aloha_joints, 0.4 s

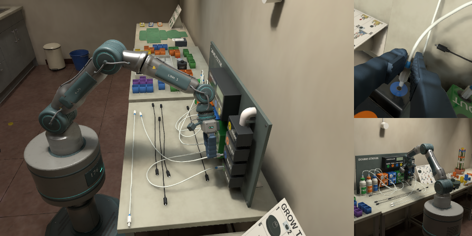R joints -9 39 77 -30 56 -1, 728 11 155, 25 -38 -89, -37 81 -45, 11. Torso joints 85. Base. Camera 821 -759 849, -24 79 -56, 96 30 1
[-0.163, 0.675, 1.339, -0.521, 0.981, -0.021, 0.12, 0.085, 0.000, 0.000, 0.000]

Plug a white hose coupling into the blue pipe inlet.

[-0.167, 0.702, 1.287, -0.514, 1.004, -0.032, 0.00, 0.085, 0.000, 0.000, 0.000]
